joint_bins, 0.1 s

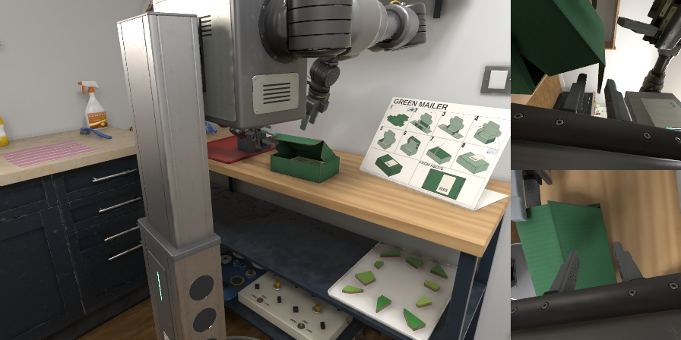R joints 91 -5 -101 88 -53 -8 -102, 492 165 187, 13 46 -88, 96 18 24, 49. L joints 53 65 -105 101 9 52 -55, 388 232 136, 2 -100 -4, -20 -5 98, 28. Torso joints 852. Base. Camera -388 -677 429, 57 75 -33, 79 -61 -3

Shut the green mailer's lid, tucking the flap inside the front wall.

128 128 128 128 128 128 128 113 126 129 129 125 130 134 130 70 128 128 128 128
